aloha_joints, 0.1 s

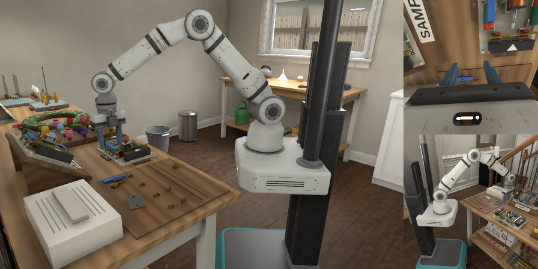R joints -13 37 88 0 55 -121, 639 135 96, 0 0 -100, -71 -70 0, 54. Torso joints 406. Base. Camera 257 1040 459, 5 -94 -33, -100 -6 0
[-0.231, 0.647, 1.544, -0.005, 0.953, -2.113, 0.49, 0.406, 0.000, 0.000, 0.000]

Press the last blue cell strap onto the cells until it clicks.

[-0.337, 0.637, 1.573, 0.007, 0.932, -2.009, 0.78, 0.406, 0.000, 0.000, 0.000]
